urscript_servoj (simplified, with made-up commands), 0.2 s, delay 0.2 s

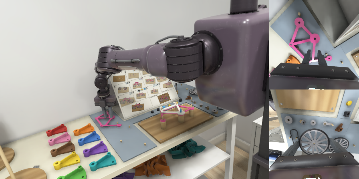R joints 103 54 -120 115 -76 -6 52, 413 -279 887, 1 -15 -99, 99 11 -1, 107. L joints 88 19 -118 40 -69 20 70, 638 262 847, 0 0 -100, -71 -71 0, 24. Torso joints 738. Base. Camera -305 587 1376, 81 -44 -37, -52 -84 -13
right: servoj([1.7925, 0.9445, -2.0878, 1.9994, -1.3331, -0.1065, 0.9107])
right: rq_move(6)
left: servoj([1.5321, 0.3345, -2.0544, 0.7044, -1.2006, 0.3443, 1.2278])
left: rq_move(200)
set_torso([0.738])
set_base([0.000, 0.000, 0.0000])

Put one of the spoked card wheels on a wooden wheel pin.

right: servoj([1.8816, 0.6765, -2.0897, 2.0607, -1.2842, 0.0333, 1.2145])
right: rq_move(28)
left: servoj([1.5323, 0.3353, -2.0539, 0.7060, -1.2005, 0.3434, 1.2284])
set_base([0.000, 0.000, -0.0001])
